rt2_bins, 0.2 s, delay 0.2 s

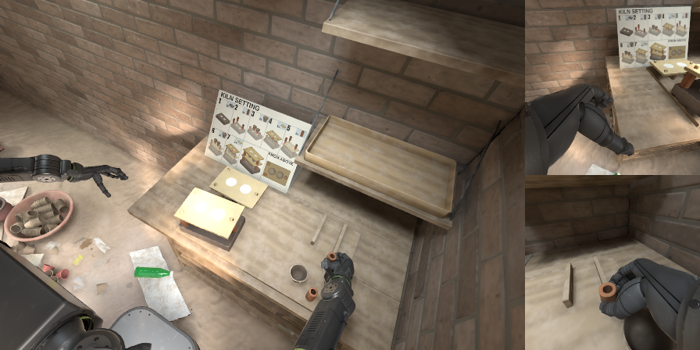R 606 -519 58, 44 54 -72, 77 -63 0, 25, tips 13 20 104, 18 59 105, 3 57 105, -10 55 102, -23 57 92. L 435 249 121, 6 -60 -79, -98 -19 7, 75, tips 13 5 105, 18 -83 105, 3 -83 105, -11 -84 103, -23 -81 90. Base. Camera 171 -450 897, 58 28 -77, 49 -87 5

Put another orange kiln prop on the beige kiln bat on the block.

0 127 142 138 127 128 130 233 128 129 128 128 127 128 128 126 128 128 127 128 128 127 128 128 128 128 128 128 128 18 128 128 128 128 128 128 128 128 128 128 128 128 128 128 128 128 128 128
